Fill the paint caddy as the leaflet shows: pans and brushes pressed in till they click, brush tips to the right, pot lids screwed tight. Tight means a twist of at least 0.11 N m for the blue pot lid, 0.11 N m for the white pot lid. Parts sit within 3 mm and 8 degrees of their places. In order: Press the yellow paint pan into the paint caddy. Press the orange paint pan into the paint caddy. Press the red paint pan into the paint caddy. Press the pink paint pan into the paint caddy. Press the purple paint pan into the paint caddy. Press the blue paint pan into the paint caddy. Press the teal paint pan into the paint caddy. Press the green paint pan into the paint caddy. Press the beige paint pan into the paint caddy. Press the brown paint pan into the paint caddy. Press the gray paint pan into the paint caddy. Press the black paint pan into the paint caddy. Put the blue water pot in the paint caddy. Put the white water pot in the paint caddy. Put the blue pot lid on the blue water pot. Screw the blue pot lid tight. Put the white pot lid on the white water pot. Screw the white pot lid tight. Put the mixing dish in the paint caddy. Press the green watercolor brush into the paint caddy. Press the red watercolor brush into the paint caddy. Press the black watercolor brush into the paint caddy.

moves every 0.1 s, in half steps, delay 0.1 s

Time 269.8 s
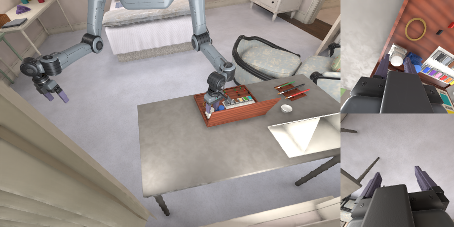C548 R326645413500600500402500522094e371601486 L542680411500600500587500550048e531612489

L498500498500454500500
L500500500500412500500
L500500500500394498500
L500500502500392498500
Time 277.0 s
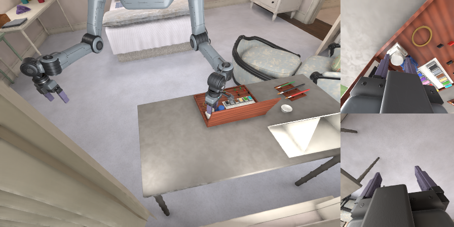C548 R326645413500600500402500522094e371601486 L542681411500600500560500580043e529612490

L500500502498392500500
L500498500498392498500
L500500500500392498500
L500500500500392500500
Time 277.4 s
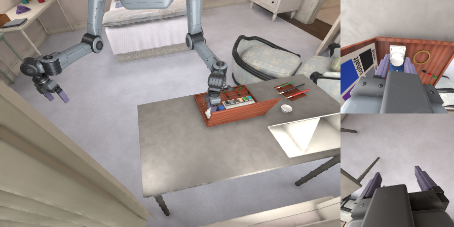C548 R326645413500600500402500522094e371601486 L542681411500600500480500598043e523613495

L500500500498392500500
L500500500500392498500
L500498500500400500500
L500486498500440500500
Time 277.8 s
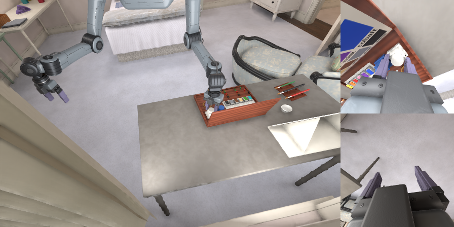C548 R326645413500600500403500522094e371601486 L542681411500600501414500552043e520613497

L496474499500482500500
L483458503497502497500
L464446507494510499500
L440446512492518500500
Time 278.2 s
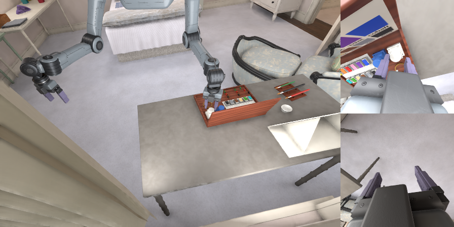C548 R326645413500600500402500522094e371601486 L539673411501600499407501538043e518612499

L424448510488522499500
L418450511486526499500
L416452511485526501500
L416454511487524503500
